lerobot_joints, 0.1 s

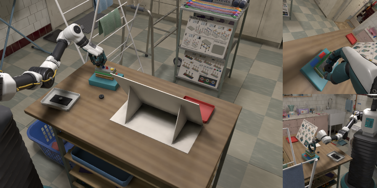R joints 56 5 50 -34 -97 75, 619 -379 128, 0 0 -100, 8 -100 0, 25, tips 15 27 124, 24 67 125, 6 67 125, -10 41 65, -22 39 59. Torso joints 360. Base. Camera -614 -804 993, 75 11 -65, 14 -99 -1
{"j1.pos": 56.3, "j2.pos": 4.6, "j3.pos": 49.6, "j4.pos": -34.2, "j5.pos": -96.7, "j6.pos": 75.2, "grip.pos": 26, "thumb_x.pos": 15.5, "thumb_y.pos": 27.1, "thumb_z.pos": 124.3, "index_x.pos": 23.9, "index_y.pos": 67.3, "index_z.pos": 125.0, "middle_x.pos": 6.0, "middle_y.pos": 66.7, "middle_z.pos": 124.6, "ring_x.pos": -9.5, "ring_y.pos": 40.6, "ring_z.pos": 65.4, "little_x.pos": -21.5, "little_y.pos": 38.9, "little_z.pos": 59.5, "t1.pos": 359.7, "forward.pos": 0.0, "left.pos": 0.0, "turn_left.pos": 0.0}

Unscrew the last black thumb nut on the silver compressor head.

{"j1.pos": 56.0, "j2.pos": 4.7, "j3.pos": 50.1, "j4.pos": -34.0, "j5.pos": -96.6, "j6.pos": 74.6, "grip.pos": 26, "thumb_x.pos": 14.4, "thumb_y.pos": 27.1, "thumb_z.pos": 124.3, "index_x.pos": 23.9, "index_y.pos": 68.3, "index_z.pos": 125.0, "middle_x.pos": 6.0, "middle_y.pos": 67.6, "middle_z.pos": 124.6, "ring_x.pos": -9.5, "ring_y.pos": 40.3, "ring_z.pos": 64.9, "little_x.pos": -21.3, "little_y.pos": 39.0, "little_z.pos": 59.0, "t1.pos": 359.6, "forward.pos": -0.1, "left.pos": -0.1, "turn_left.pos": 0.0}
